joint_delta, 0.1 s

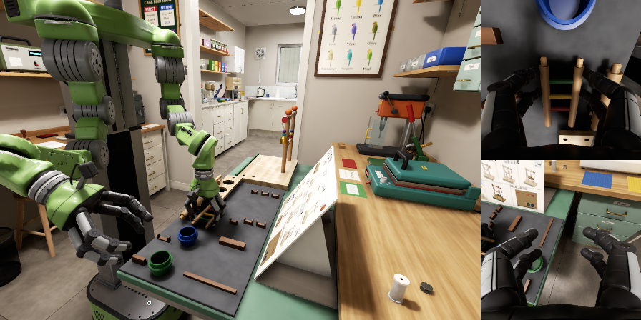R joints 54 -28 60 81 88 -111 64, 472 -398 183, 77 29 -57, 35 -94 0, 66, tips 18 -41 146, 18 41 147, -18 41 147, -18 -41 147. L joints -39 -3 65 31 38 -115 80, 442 -98 33, 0 0 -100, -100 -5 0, 59, tips 19 38 146, 18 -37 146, -18 -37 146, -18 38 147. Torso joints 671. Base. Camera 796 -634 462, -37 87 -33, 91 40 3

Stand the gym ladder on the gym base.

R500500500500500500500499t500500500i500500500m500501500r500499500 L500498509499505491505485t500489498i500517497m500518497r500483497 B500500500
